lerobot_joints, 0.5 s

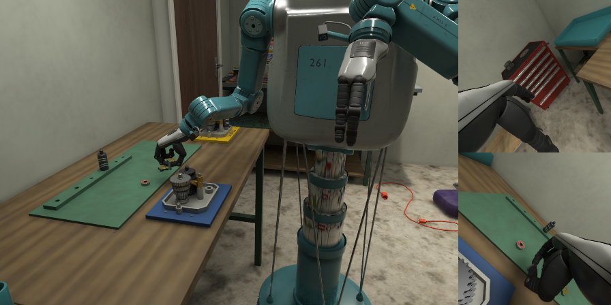R joints -25 13 16 124 -20 -86 73, 239 -466 56, 1 -7 -100, 18 -98 7, 0, tips 17 35 106, 19 55 107, 7 44 63. L joints 63 18 -54 115 32 -111 63, 468 66 316, 0 0 -100, -100 0 0, 96, tips 15 12 123, 21 -106 124, 4 -106 125. Torso joints 419. Base. Camera 1014 95 471, -85 -38 -37, -40 91 -2
{"right_j1.pos": -25.3, "right_j2.pos": 13.4, "right_j3.pos": 15.8, "right_j4.pos": 124.0, "right_j5.pos": -20.3, "right_j6.pos": -86.2, "right_j7.pos": 72.9, "right_grip.pos": 0, "right_thumb_x.pos": 17.5, "right_thumb_y.pos": 35.2, "right_thumb_z.pos": 105.5, "right_index_x.pos": 18.9, "right_index_y.pos": 55.4, "right_index_z.pos": 107.5, "right_middle_x.pos": 6.7, "right_middle_y.pos": 44.1, "right_middle_z.pos": 63.2, "left_j1.pos": 63.3, "left_j2.pos": 18.4, "left_j3.pos": -54.3, "left_j4.pos": 114.8, "left_j5.pos": 31.5, "left_j6.pos": -111.2, "left_j7.pos": 63.1, "left_grip.pos": 100, "left_thumb_x.pos": 15.2, "left_thumb_y.pos": 12.0, "left_thumb_z.pos": 123.1, "left_index_x.pos": 21.2, "left_index_y.pos": -105.7, "left_index_z.pos": 124.2, "left_middle_x.pos": 4.1, "left_middle_y.pos": -106.2, "left_middle_z.pos": 125.3, "t1.pos": 419.0, "forward.pos": 0.0, "left.pos": 0.0, "turn_left.pos": 0.0}

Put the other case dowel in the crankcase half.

{"right_j1.pos": -23.1, "right_j2.pos": 12.0, "right_j3.pos": -4.3, "right_j4.pos": 126.5, "right_j5.pos": -32.4, "right_j6.pos": -97.0, "right_j7.pos": 84.2, "right_grip.pos": 1, "right_thumb_x.pos": 18.6, "right_thumb_y.pos": 39.8, "right_thumb_z.pos": 103.3, "right_index_x.pos": 19.8, "right_index_y.pos": 50.5, "right_index_z.pos": 104.9, "right_middle_x.pos": 6.6, "right_middle_y.pos": 44.1, "right_middle_z.pos": 63.1, "left_j1.pos": 63.3, "left_j2.pos": 18.4, "left_j3.pos": -54.3, "left_j4.pos": 114.8, "left_j5.pos": 31.5, "left_j6.pos": -111.2, "left_j7.pos": 63.1, "left_grip.pos": 100, "left_thumb_x.pos": 15.2, "left_thumb_y.pos": 12.0, "left_thumb_z.pos": 123.1, "left_index_x.pos": 21.2, "left_index_y.pos": -105.7, "left_index_z.pos": 124.2, "left_middle_x.pos": 4.1, "left_middle_y.pos": -106.2, "left_middle_z.pos": 125.3, "t1.pos": 419.0, "forward.pos": 0.0, "left.pos": 0.0, "turn_left.pos": 0.0}
